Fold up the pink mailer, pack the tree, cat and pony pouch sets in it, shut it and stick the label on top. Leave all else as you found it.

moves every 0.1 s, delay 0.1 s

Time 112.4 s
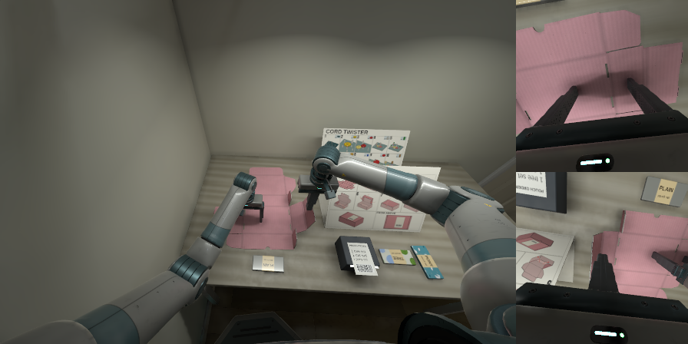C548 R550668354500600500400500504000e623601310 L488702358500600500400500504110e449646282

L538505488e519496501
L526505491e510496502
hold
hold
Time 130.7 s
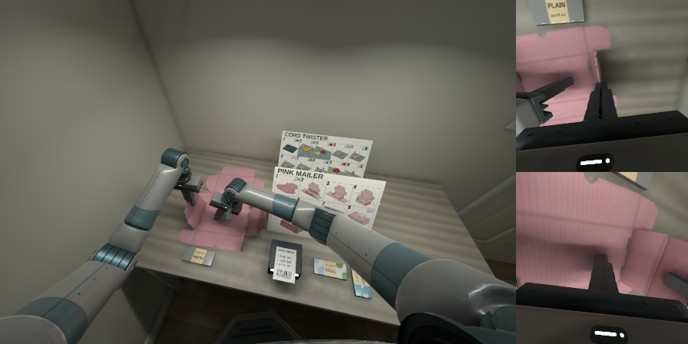C547 R448702361456589506411455512000e550630315 L425678365495600501401495513002e401635288

L520496497e499494507
Le499496505
hold
hold
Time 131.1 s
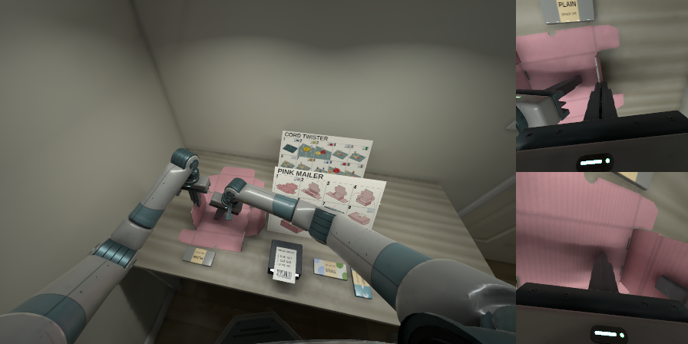C547 R448702361456589506411455512000e550630315 L432678364492600501401492514002e401633290

hold
L501498500500500499534
Le497497501
hold
L499502501
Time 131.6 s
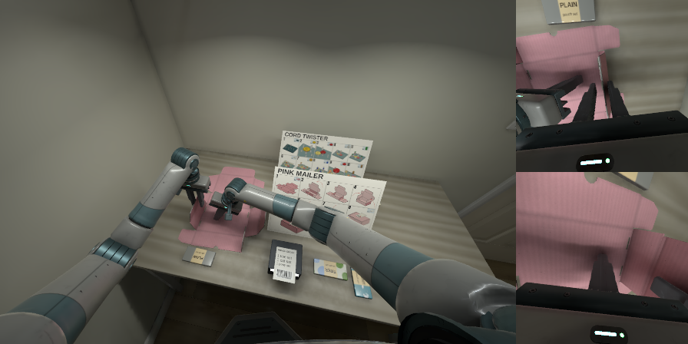C547 R448702361456589506411455512000e550630315 L433677364493600501401493514037e401633291

L499500501e495496502
L499488501e487488507
L497476504e479477514
L494470515500500498500e476466523
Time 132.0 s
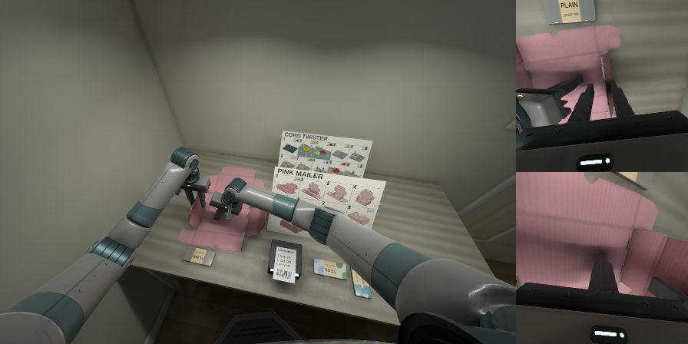C547 R448702362456589506411455512000e550630316 L433677364493600501401493514036e399632291

L491473529499500497500e477457530
L487485544499500495500e486457533
L483497553499500494500e498463532
L474510553499500495500
